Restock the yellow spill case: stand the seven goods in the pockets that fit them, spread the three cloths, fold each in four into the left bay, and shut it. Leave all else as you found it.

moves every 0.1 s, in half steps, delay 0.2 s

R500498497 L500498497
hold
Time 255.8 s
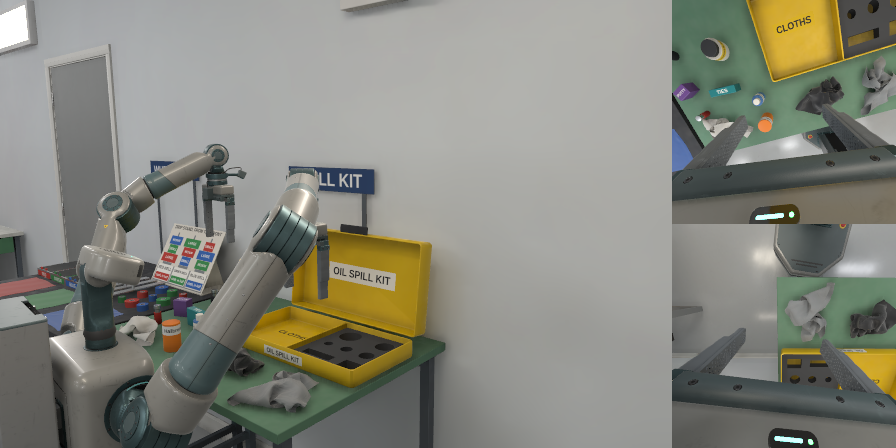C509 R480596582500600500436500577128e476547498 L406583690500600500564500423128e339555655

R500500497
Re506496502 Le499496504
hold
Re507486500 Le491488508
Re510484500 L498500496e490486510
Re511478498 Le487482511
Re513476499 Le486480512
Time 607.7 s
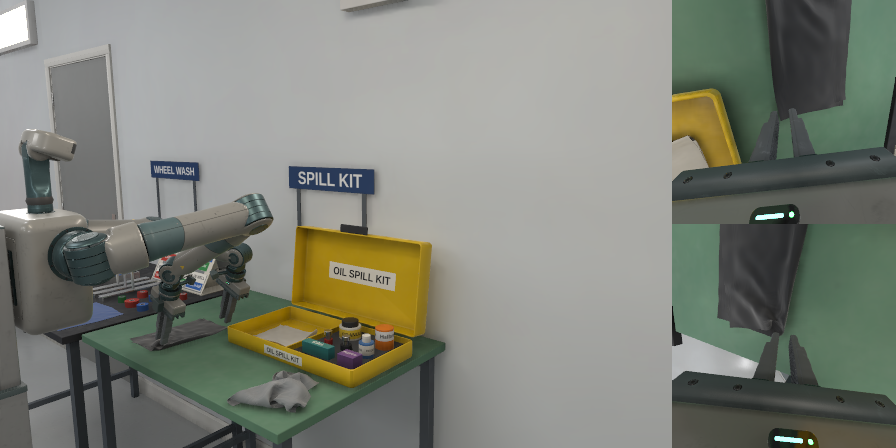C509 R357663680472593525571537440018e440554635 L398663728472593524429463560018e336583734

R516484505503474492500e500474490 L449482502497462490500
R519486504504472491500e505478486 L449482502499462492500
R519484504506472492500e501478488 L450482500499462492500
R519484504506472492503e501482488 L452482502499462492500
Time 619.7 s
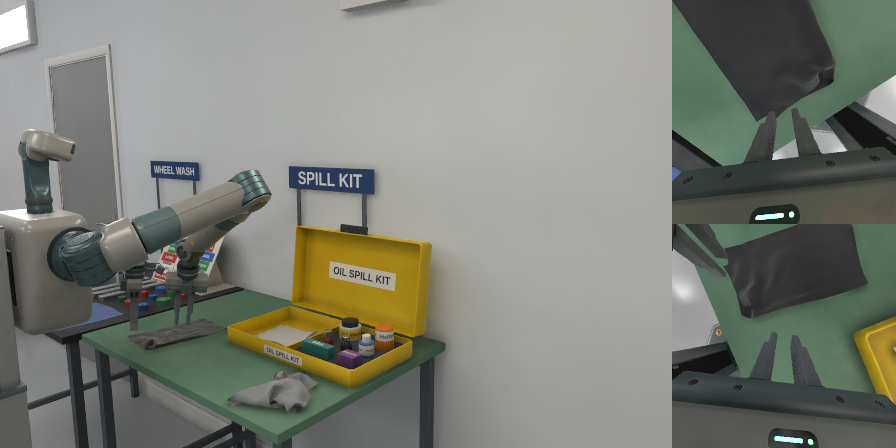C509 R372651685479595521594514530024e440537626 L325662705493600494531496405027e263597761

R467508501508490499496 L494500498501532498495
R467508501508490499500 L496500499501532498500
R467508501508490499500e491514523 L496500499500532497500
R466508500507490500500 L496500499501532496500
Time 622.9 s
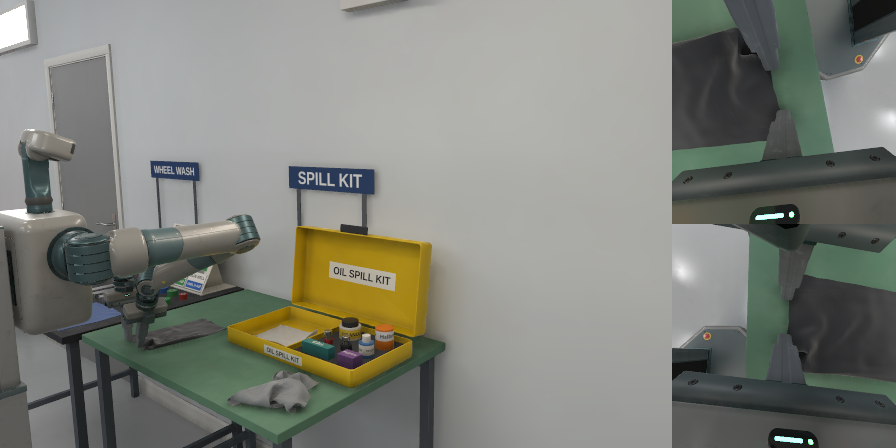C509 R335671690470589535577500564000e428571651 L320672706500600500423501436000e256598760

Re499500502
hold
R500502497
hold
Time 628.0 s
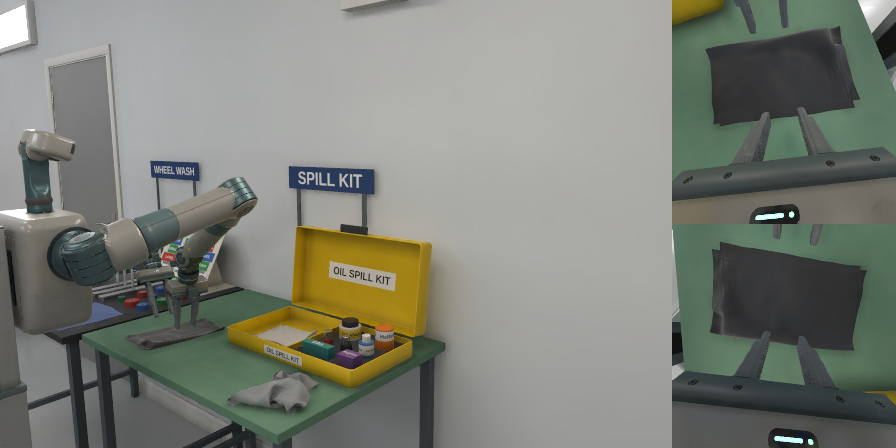C509 R368662708484597520578500563047e427544647 L341662739527591467422500437047e238591759

hold
hold
hold
R500506500 L502504497
R499516502500498500500 L505514494
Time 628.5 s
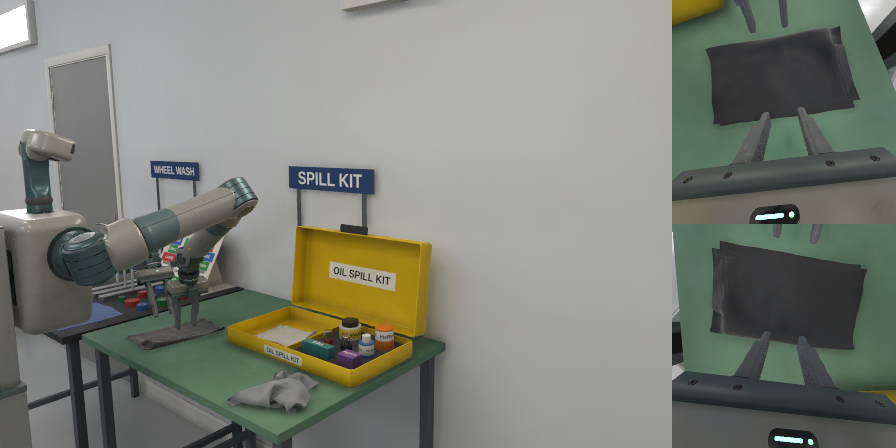C509 R369662707484597520578500563047e428544647 L341662739527591467422500437047e238591759

R495530506e504544511 L507528490502502501500
R496540509500496500500e510564510 L509538487
R496542509500496500500 L511540488
R497538508 L508536489500502500500
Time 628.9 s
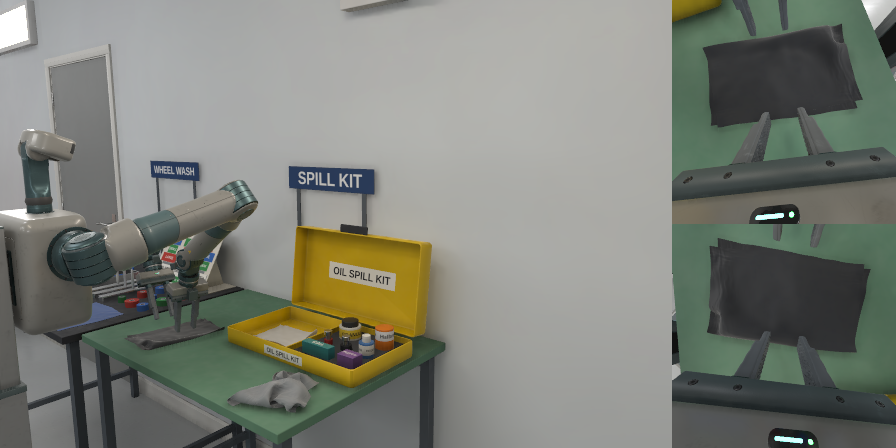C509 R368665708483597520577500564047e428546648 L342665738527591467422500438047e239592759

R496530505503498500500 L506528492
R497522500 L502520494
R497516498 L502516494e512504501
R498514499500500500497 L502512494
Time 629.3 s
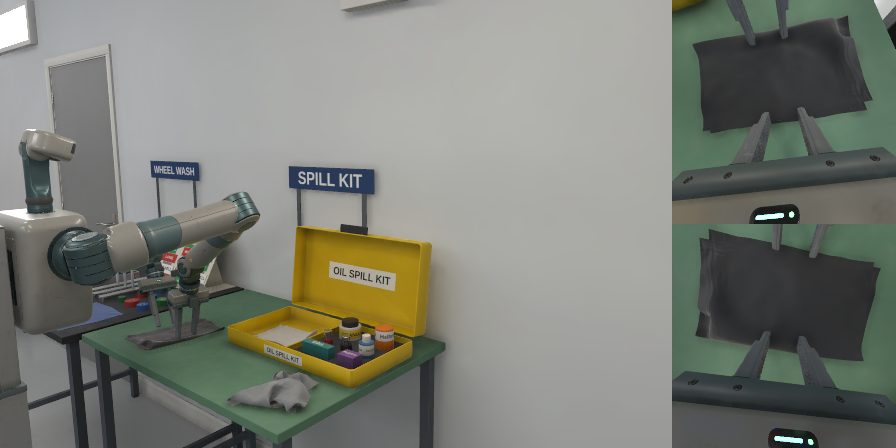C509 R368671710483597519576500565047e428555649 L343671737526591467421500438047e242595759

L504508495
L501504498500500500497
L500504497500500500509
hold
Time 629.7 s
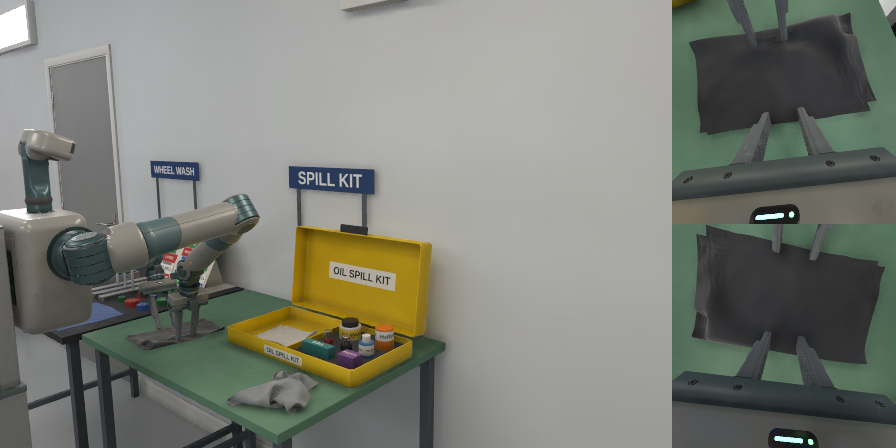C509 R368673710483597520576500565044e428557650 L344673737526591467421500438047e242595759

hold
R500504497500500500503
hold
hold
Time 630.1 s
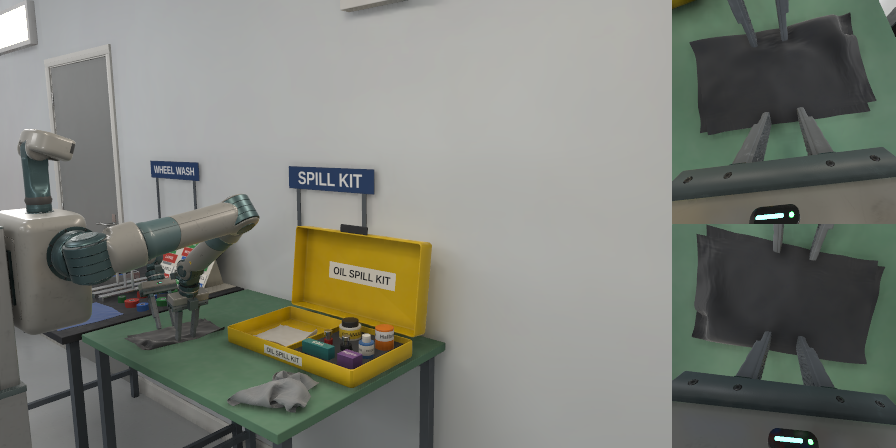C509 R368673710483597519576500565044e428557650 L344673737526591467421500438046e242595759

R500504497500500500490 L500504497500500500492
R500504497500500500490
R500504497500500500503
hold
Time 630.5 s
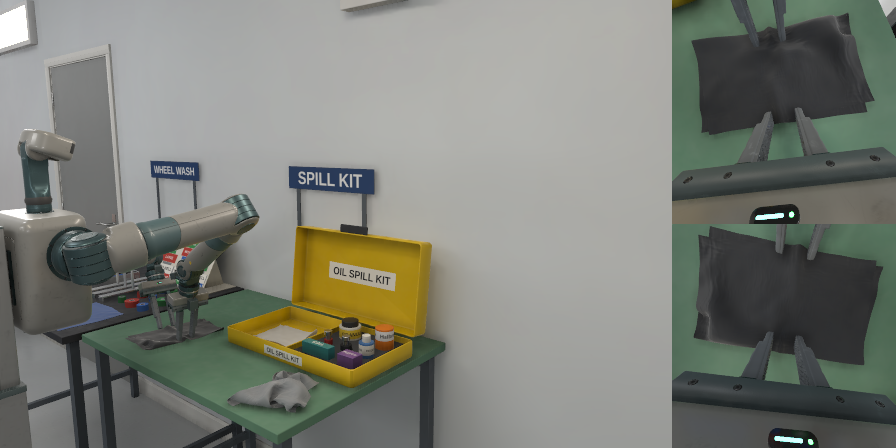C509 R367673710483597520576500565036e428557650 L344673737526591467421500438038e242595759

R500504497500500500490 L500504497502500501493
R500504497500500500490
R500504497500500500490
R500504497500500500503
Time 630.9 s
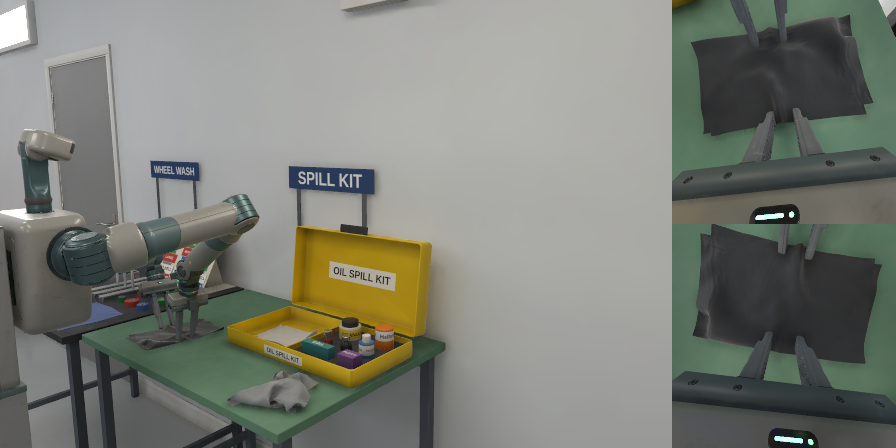C509 R367673710483597520576500565029e428557650 L344673737526591467421500438031e242595759

R500504497500500500495 L500504497500500500493
hold
hold
hold
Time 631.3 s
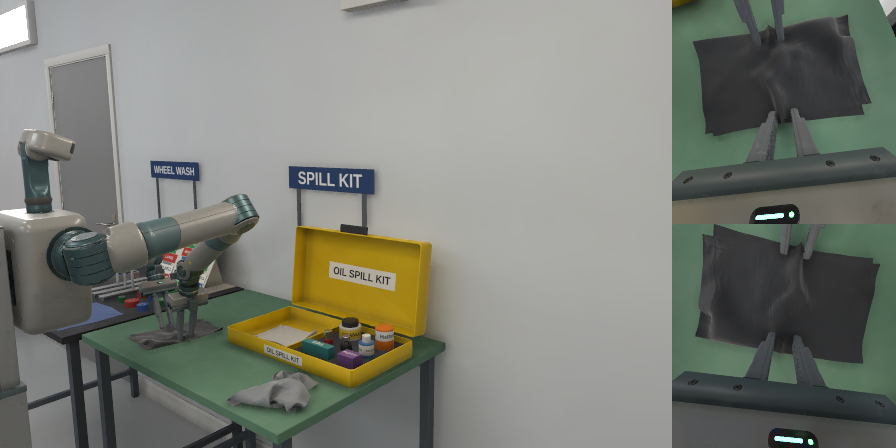C509 R367673710483597520576500565025e428557650 L344673737526591467421500438024e243595759

R500504497500500500492 L500504497500500500493
hold
R500504497500500500492 L500504497500500500491
R500504497500500500492 L500504497502500501491
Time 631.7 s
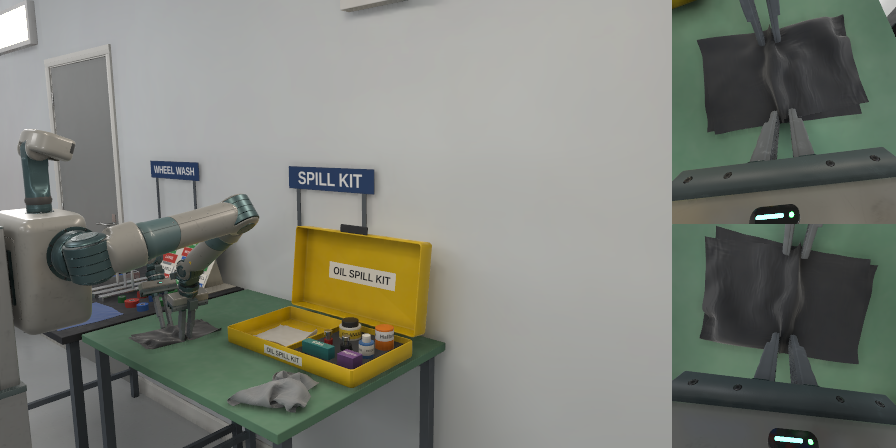C509 R367673710483597520576500565017e428557650 L344673737527591467421500438017e242595759

R501504498500500500495
hold
hold
hold
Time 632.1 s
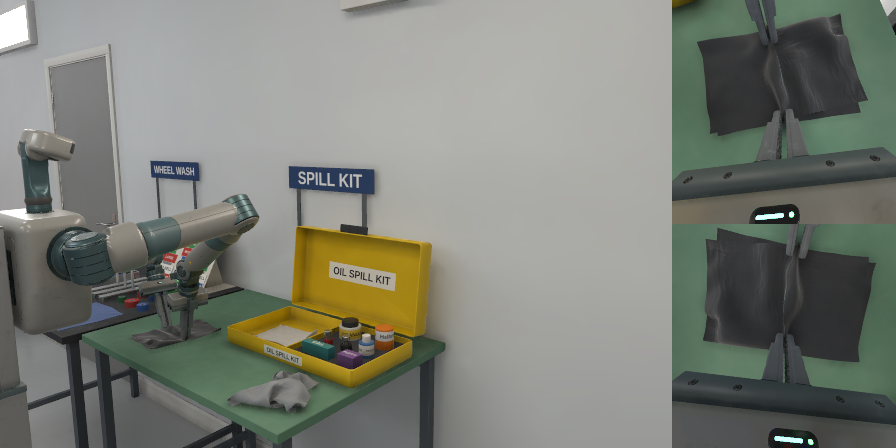C509 R367673710483597520576500566004e428557650 L344673737526591467421501438008e243595759

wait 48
R501496498 L498496496
R501486498 L498484496
R500466497502498501500 L498464496500498500500
R501444496 L500444497501496498495
R499428494501498498500 L498428496
R501422496501498498500e499446484 L499420494501496498500
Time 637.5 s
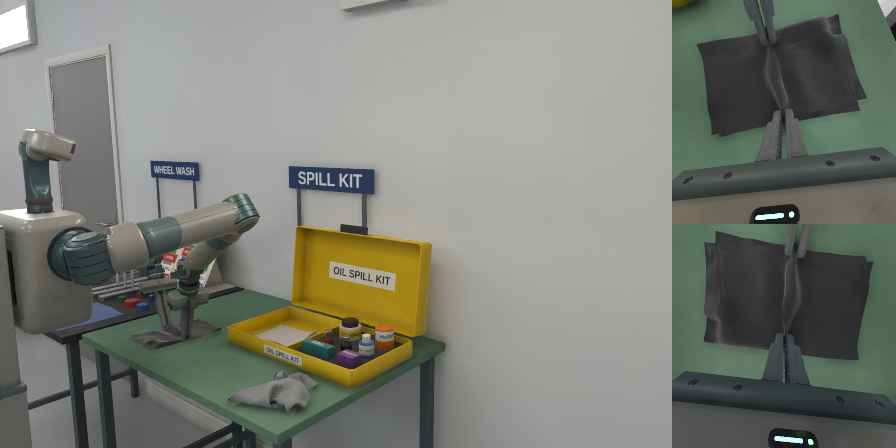C509 R368671711483597520575500566004e428555650 L344671737526591467421500438007e242595759

R500420497501496498500 L498418496501494498500
R500420497501496498500 L500418497
R500420497501496498500 L501418496500494500500
R502418497 L502418494500494500500e496464505
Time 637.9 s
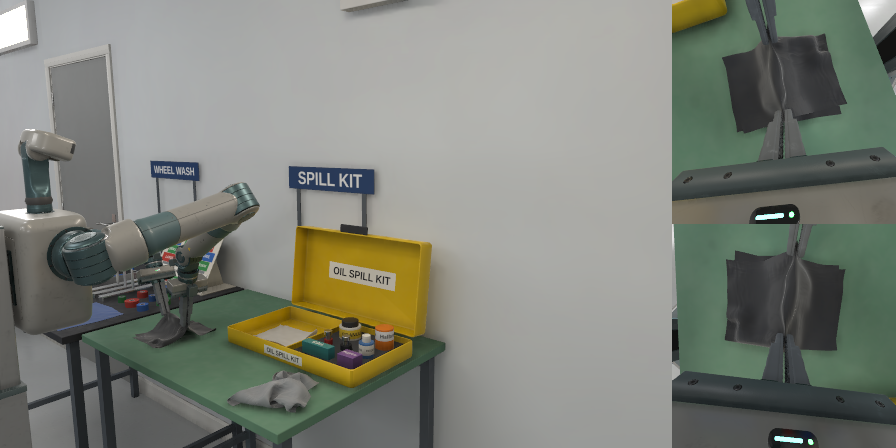C509 R368659710484597520575499567004e429547647 L343659737528591469423502436004e240590760

R508422496501498498500 L506422495501494498500e504462505
R515426496501498498500 L512426494501494498500
R526432495502496497500 L526430492502494497500
R542436494504496498500 L540434490502492497500
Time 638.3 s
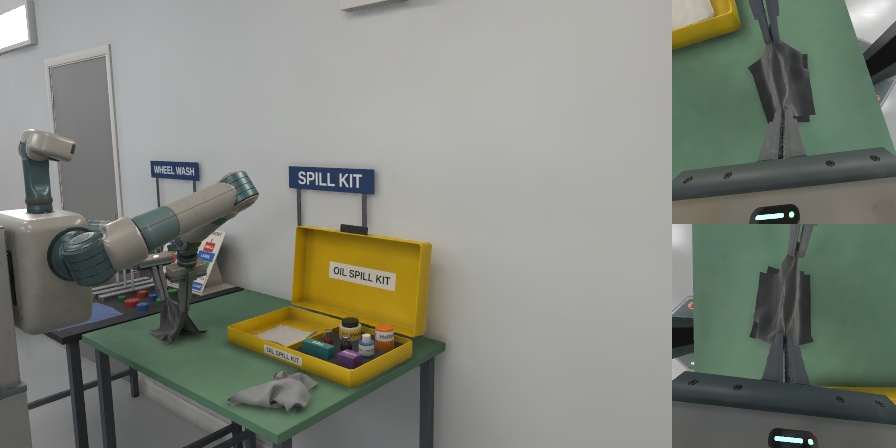C509 R368646710484597521573497568004e429538642 L344646736530591470425502433004e239584760

R562442493505496496500 L558440488504490495500
R577446490505498496500e534480440 L572446486504490495500
R587450490505498496500 L582450486505490496500
R593452489505498494500 L586452484505490496500
